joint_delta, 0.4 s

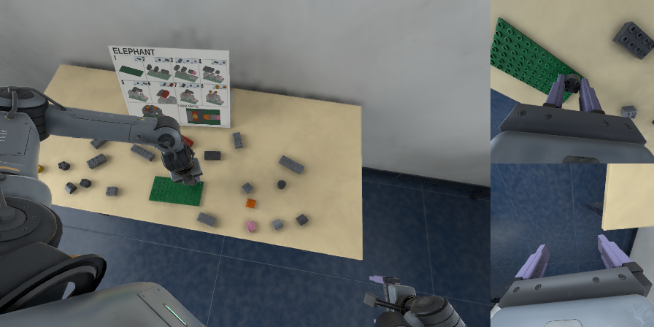R joints -15 5 7 122 20 -109 32, 329 -330 137, 0 0 -100, 84 54 0, 94. L joints 34 67 -76 112 -59 -31 -1, 290 340 54, -1 0 -100, 83 -56 -1, 30. Torso joints 515. Base. Camera 205 34 862, 29 22 -93, 60 -80 0

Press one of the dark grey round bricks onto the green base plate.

R500500500500500501500500 L524479452514507475309470 B500500500
